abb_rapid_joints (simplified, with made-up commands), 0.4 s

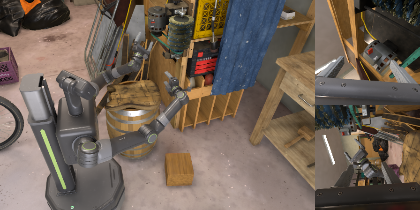R joints 79 -12 45 91 -74 30, 598 244 859, -22 98 1, -1 1 -100, 66. L joints 30 65 115 143 70 0, 524 555 976, 49 65 57, 70 10 -71, 110. Torso joints 300. Camera 223 -1012 1815, 19 72 -67, 98 -22 4
T_ROB_R: MoveAbsJ [79.4,-11.7,44.6,91.3,-74.2,29.8], v10, fine, tool0;
T_ROB_R: g_MoveTo 66.0;
T_ROB_L: MoveAbsJ [29.7,65.4,115.1,143.0,70.4,0.0], v10, fine, tool0;
T_ROB_L: g_MoveTo 110.0;
Set_torso [300.2];

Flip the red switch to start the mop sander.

Stop;
